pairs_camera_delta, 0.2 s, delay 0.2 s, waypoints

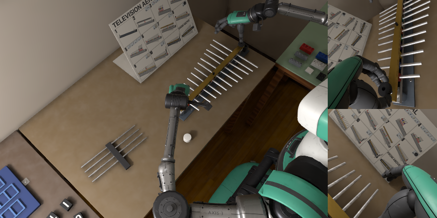R 292 -331 1209, -8 45 89, -91 -39 12, 96, tips 15 -12 123, 23 106 124, 6 106 125, -10 40 66, -22 39 60. L 75 -24 1085, 0 45 89, -19 88 -44, 21, tips 15 -29 124, 24 -65 125, 6 -65 125, -10 -43 56, -22 -42 51. Base. Camera 1835, 0 -48 -87

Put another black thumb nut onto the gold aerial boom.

R: position x=-1 y=-1 z=+0 thumb thumb_x=+1 thumb_y=+0 thumb_z=+0 index index_x=-1 index_y=-1 index_z=+0 middle middle_x=+0 middle_y=+0 middle_z=+0 ring ring_x=+0 ring_y=+0 ring_z=+0 little little_x=+0 little_y=+0 little_z=+0 | L: position x=+0 y=-2 z=-3 rotation rx=-0.4 ry=+0.6 rz=-0.3 grip=-14 thumb thumb_x=+1 thumb_y=-14 thumb_z=-4 index index_x=-1 index_y=+8 index_z=-2 middle middle_x=+1 middle_y=+8 middle_z=-3 ring ring_x=+0 ring_y=+1 ring_z=+0 little little_x=+0 little_y=+0 little_z=+0 | base forward=+0 left=+0 turn_left=+0.0
